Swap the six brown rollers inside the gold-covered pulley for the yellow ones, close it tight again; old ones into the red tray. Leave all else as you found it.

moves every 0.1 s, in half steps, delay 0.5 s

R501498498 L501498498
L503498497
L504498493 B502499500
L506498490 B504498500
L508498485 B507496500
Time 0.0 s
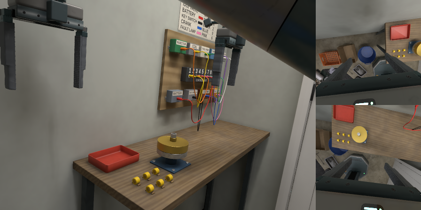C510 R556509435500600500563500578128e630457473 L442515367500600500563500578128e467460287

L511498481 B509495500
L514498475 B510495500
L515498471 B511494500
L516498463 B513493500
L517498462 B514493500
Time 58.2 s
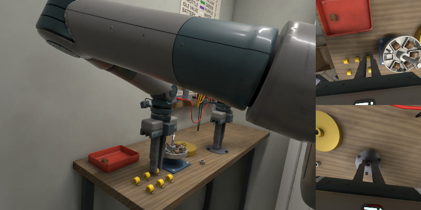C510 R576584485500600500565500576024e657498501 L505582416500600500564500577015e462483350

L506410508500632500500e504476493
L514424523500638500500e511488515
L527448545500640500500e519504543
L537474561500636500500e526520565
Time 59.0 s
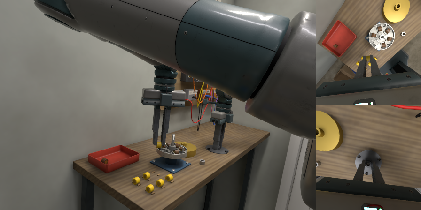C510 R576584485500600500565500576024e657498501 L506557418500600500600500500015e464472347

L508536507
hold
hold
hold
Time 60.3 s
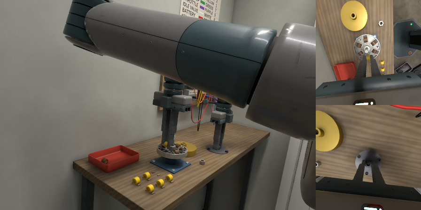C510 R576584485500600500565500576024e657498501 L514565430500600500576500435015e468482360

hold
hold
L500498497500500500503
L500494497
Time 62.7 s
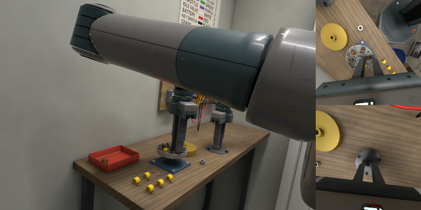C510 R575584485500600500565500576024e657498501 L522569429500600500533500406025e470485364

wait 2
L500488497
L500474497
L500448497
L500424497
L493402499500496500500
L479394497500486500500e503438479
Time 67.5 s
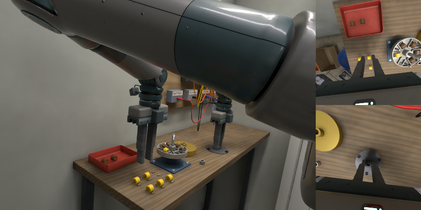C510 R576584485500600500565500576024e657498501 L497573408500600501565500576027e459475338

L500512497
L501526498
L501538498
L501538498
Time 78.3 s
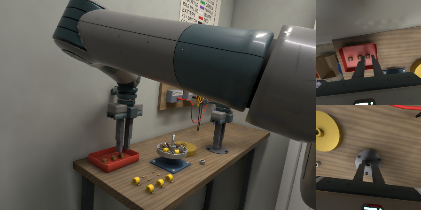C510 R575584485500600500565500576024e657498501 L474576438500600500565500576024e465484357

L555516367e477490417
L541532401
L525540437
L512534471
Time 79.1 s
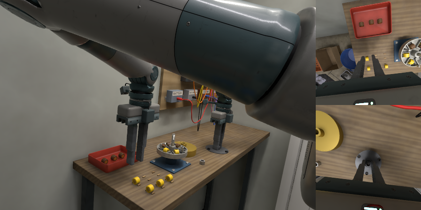C510 R576584485500600500565500576024e657498501 L490572401499600501565500576027e456475328

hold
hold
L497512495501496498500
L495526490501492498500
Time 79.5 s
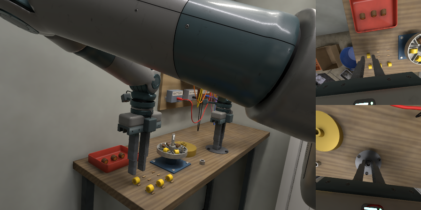C510 R576584485500600500565500576024e657498501 L491576399500600500565500576027e456476328

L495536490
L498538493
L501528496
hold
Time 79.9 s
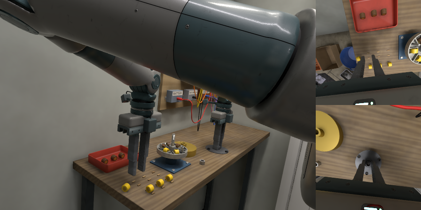C510 R575584485500600500565500576024e657498501 L491576399500600500565500576027e456477328

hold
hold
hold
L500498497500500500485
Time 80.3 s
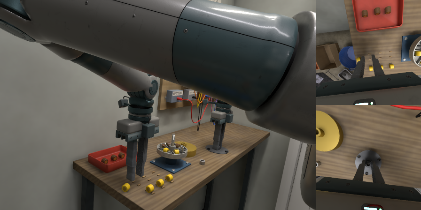C510 R575584485500600500565500576024e657498501 L490580398501600500562500578027e455480328

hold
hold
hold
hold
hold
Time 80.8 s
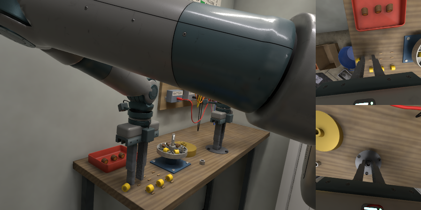C510 R576584485500600500565500576024e657498501 L490582398501600500562500579027e455481328

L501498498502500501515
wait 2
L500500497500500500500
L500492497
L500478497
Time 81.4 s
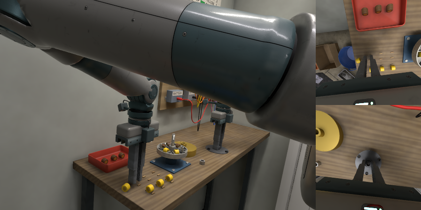C510 R576584485500600500565500576024e657498501 L490582398501600500562500579012e455481328

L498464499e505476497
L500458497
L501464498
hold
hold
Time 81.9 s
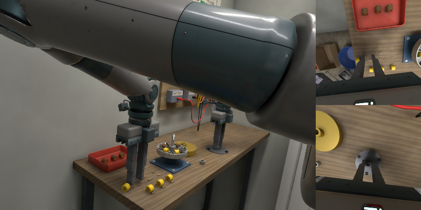C510 R576584485500600500565500576024e657498501 L490582398500600500562500579027e455481328

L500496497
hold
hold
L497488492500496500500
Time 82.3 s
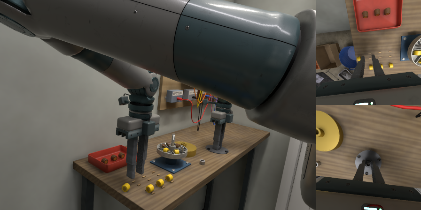C510 R576584485500600500565500576024e657498501 L490577398500600500562500579027e455477327

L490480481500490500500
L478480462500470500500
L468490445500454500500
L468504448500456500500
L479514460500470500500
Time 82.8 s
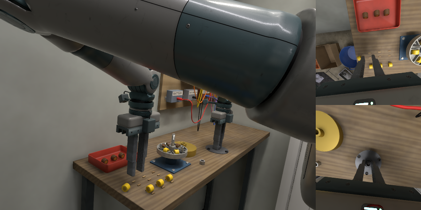C510 R576584485500600500565500576024e657498501 L490576398500600500562500579027e455476327

L490516478
hold
hold
hold
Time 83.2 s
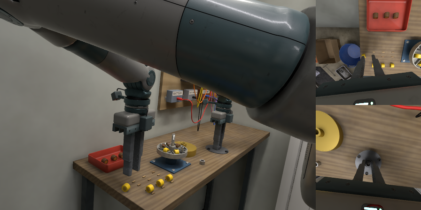C510 R576584485500600500565500576024e657498501 L487573392500600500549500587027e455475321

hold
L501512498
L500526500
L500536500e498518517
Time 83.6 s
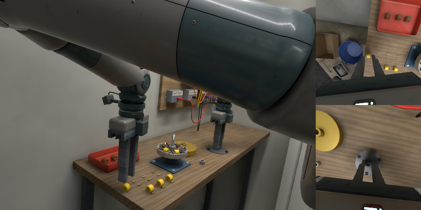C510 R576584485500600500565500576024e657498501 L485576389500600500540500591027e454476316

L500538500
L501526498
hold
L500504497
hold
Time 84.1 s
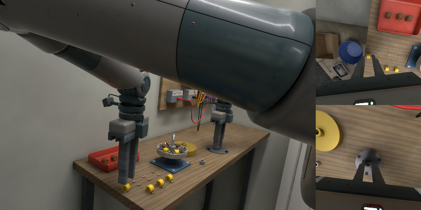C510 R575584485500600500565500576024e657498501 L485579389500600500541500591027e453478317

hold
L500498497500500500485
hold
hold
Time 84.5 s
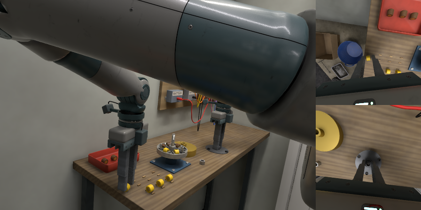C510 R575584485500600500565500576024e657498501 L485582389500600500541500591027e453479318

hold
hold
hold
L501478498
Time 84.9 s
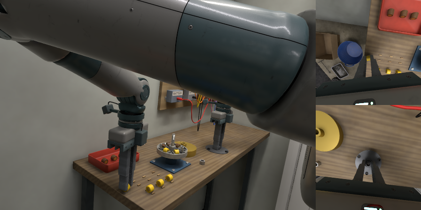C510 R575584485500600500565500576024e657498501 L485582389500600500541500591015e453480318

L504454501
L515420513500496500500
L527396526500494500500
L541382544500492500500e528428535
L551378555500490500500e535422549
L563386565500488500500
L573400574500486500500
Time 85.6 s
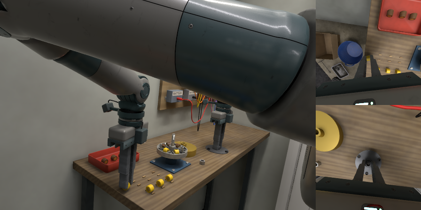C510 R575584485500600500565500576024e657498501 L485580389500600500541500591015e453478318

L584426586500484500500
L592454596500484500500
L598476604500484500500e560476626
L601490607501486498500e566486629
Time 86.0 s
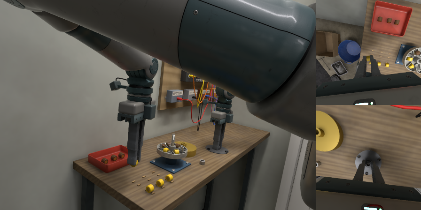C510 R575584485500600500565500576024e657498501 L491561396500600500536500593015e458465324

L602496608501486498500
L599500605503488500500
L592510596503488500500
L579524582
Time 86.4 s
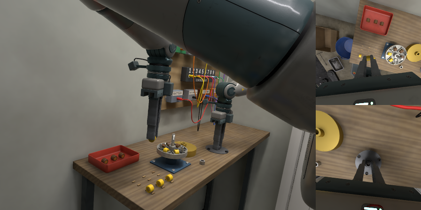C510 R576584485500600500565500576024e657498501 L503550410500600500528501596015e466458340

L555546556501494498500
L532564530e524538555
L512570511
L504562501
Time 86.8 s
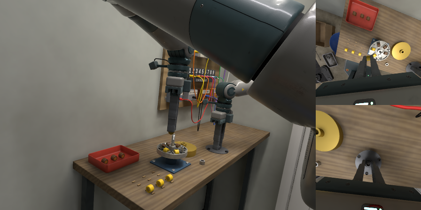C510 R576584485500600500565500576024e657498501 L519549427500600499521501598015e478457360

L501542498
L500522497502500501500
hold
hold
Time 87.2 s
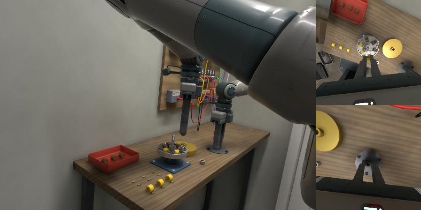C510 R576584485500600500565500576024e657498501 L528557436500600499518501598015e483462370

hold
L500506497
L501514496
L501520496
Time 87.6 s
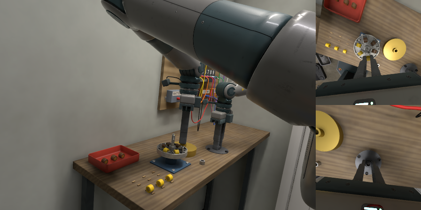C510 R575584485500600500565500576024e657498501 L528563436500600500518500598015e482465371

L500520494
L500524494
L500524494
L500520497
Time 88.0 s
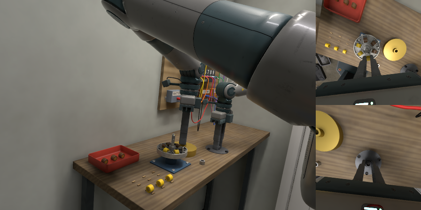C510 R576584485500600500565500576024e657498501 L528564436500600500518500598015e483465371

hold
hold
hold
hold
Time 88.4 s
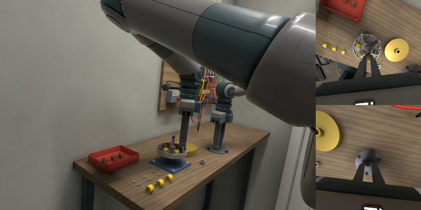C510 R576584485500600500565500576024e657498501 L528568436500600500518500598015e482468372

L500498497500500500503
L500494497
L500484497
L501468496
L501446496
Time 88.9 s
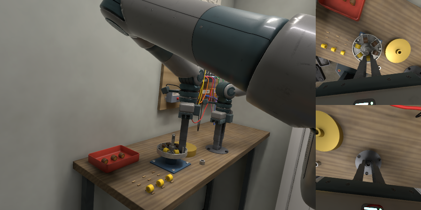C510 R576584485500600500565500576024e657498501 L528570436500600500518500598015e482468372

L503430500500506500500e506464487
L509428514500526500500
L515440532500554500507
L499470544500578500500
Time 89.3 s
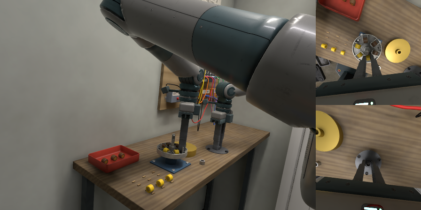C510 R576584485500600500565500576024e657498501 L528568436500600500518500598017e482468372

L479502548500588500500
L470532535500570500500
L477554517e493552518
L488560505e495542514
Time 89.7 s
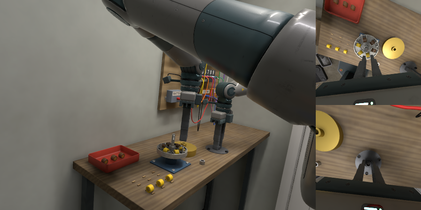C510 R576584485500600500565500576024e657498501 L529558438500600500528500596025e483463371

L497558500e499532513
L500544497
L500530497
hold
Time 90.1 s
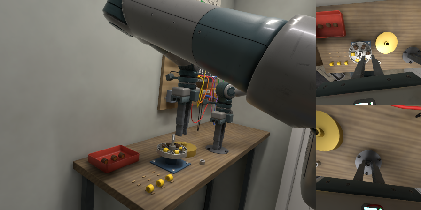C510 R575584485500600500565500576024e657498501 L525561444500600500563500578025e482471374

L500506497500500500490
hold
hold
hold
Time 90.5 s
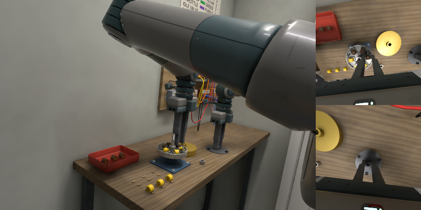C510 R576584485500600500565500576024e657498501 L525568444500600500565500576025e482474375

L501500498500500500495
hold
hold
L500488497
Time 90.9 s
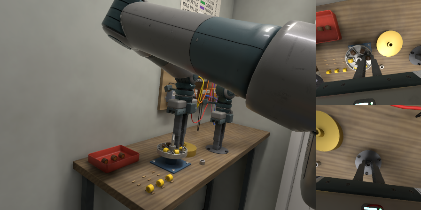C510 R576584485500600500565500576024e657498501 L525570444500600500565500576018e482475376

L500474497
L500448497
L500424497
L494402495
L481392489e497446470
L446414474e478456452
L411446459
L382480447
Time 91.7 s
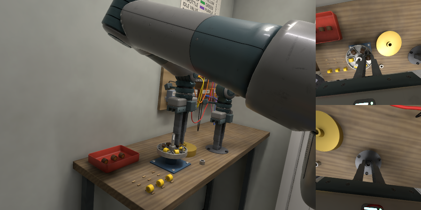C510 R575584485500600500565500576024e657498501 L525565444500600500565500576018e482472375

L368498441
L367512440
L367520440e441524419
L370532442e447530424
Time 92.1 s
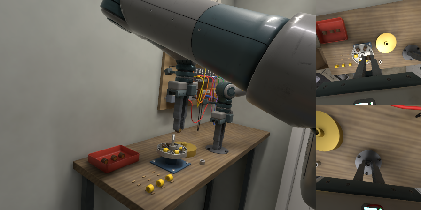C510 R576584485500600500565500576024e657498501 L521551443500600500565500576018e480465368

L370540442e451532425
L371548444e453544430
L376554445e457546433
L392572451e464554450
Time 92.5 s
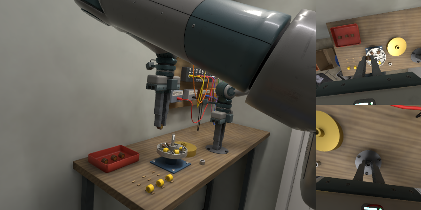C510 R575584485500600500565500576024e657498501 L503550435500600500565500576018e471467358

L414594459e471562467
L446606474e479564484
L473604485e487560502
L490582494
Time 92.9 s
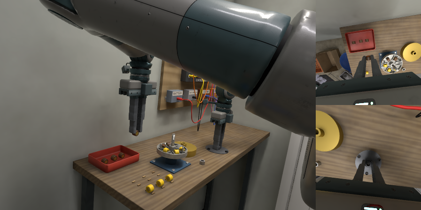C510 R576584485500600500565500576024e657498501 L483556427500600500565500576018e463472346

L498558496
L500532497
hold
hold
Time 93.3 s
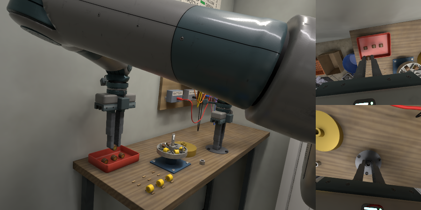C510 R575584485500600500565500576024e657498501 L467571420500600500565500576018e457482339

hold
hold
L501498498500500500510
L501494498500500500506
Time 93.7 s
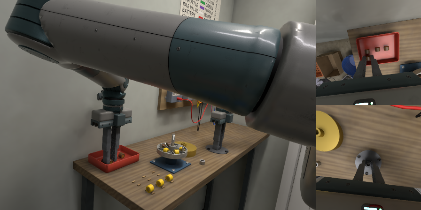C510 R576584485500600500565500576024e657498501 L467580420500600500565500576018e457487339

L501476498
L504456495
L526436491
L554430484501500498503
L589444477e508454494
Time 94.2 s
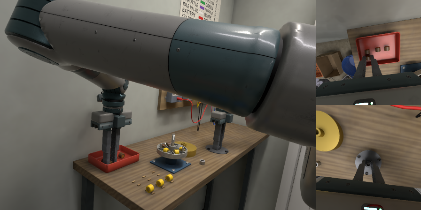C510 R575584485500600500565500576024e657498501 L467581420500600500565500576028e457487339

L613468468500500500500
L629486464
L638496461
L639498462e516478527
